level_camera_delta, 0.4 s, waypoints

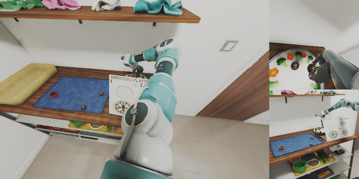R 25 542 673, 1 100 0, 74 -1 67, 18, tips 14 24 124, 15 68 125, 6 45 63, -10 43 56, -22 42 51. Base. Head -76 48. Camera 640, 0 75 67, 100 0 0

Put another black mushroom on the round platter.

R528557502500509500486t501511498i501490497m500499501r500500500l501499501 B500500500
